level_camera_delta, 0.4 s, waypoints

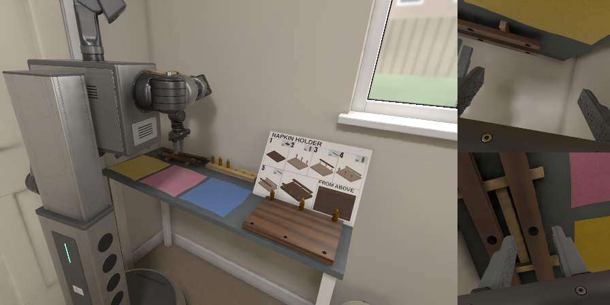R -274 508 1280, 1 100 0, -43 0 -90, 42. L -475 461 1226, 44 50 75, -88 6 48, 110. Base. Camera 576, 1 37 93, 100 -3 0

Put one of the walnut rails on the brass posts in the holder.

R496504506500500500500 L501500500 B500500500
